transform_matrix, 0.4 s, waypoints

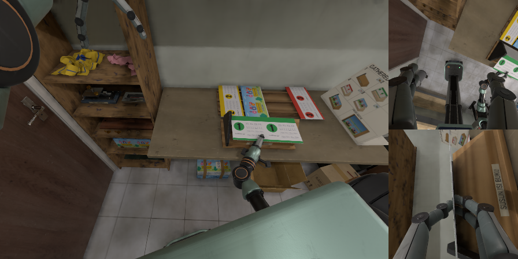R 433 -457 156, 62 -78 -1, -1 1 -100, 0, tips 0 -6 144, 12 6 145, -12 6 146. L 621 40 588, 0 0 -100, 0 -100 0, 126, tips 0 75 145, 12 -74 147, -12 -74 147. Base. Camera 124 -25 771, 58 -19 -79, -31 -95 0
right matrix: -0.782 -0.008 0.623 0.433 -0.623 0.009 -0.782 -0.457 0.000 -1.000 -0.012 0.156; gripper: 0.000; thumb: 0.000 -0.006 0.144; index: 0.012 0.006 0.145; middle: -0.012 0.006 0.146
left matrix: 1.000 0.002 -0.003 0.621 0.002 -1.000 0.003 0.040 -0.003 -0.003 -1.000 0.588; gripper: 0.126; thumb: 0.000 0.075 0.145; index: 0.012 -0.074 0.147; middle: -0.012 -0.074 0.147
base: 0.000 0.000 0.000

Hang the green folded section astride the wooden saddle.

right matrix: -0.783 -0.026 0.622 0.433 -0.622 0.016 -0.783 -0.456 0.011 -1.000 -0.029 0.139; thumb: 0.000 -0.007 0.145; index: 0.012 0.007 0.146; middle: -0.012 0.007 0.145
left matrix: 1.000 0.002 -0.004 0.621 0.002 -1.000 0.002 0.040 -0.004 -0.002 -1.000 0.589
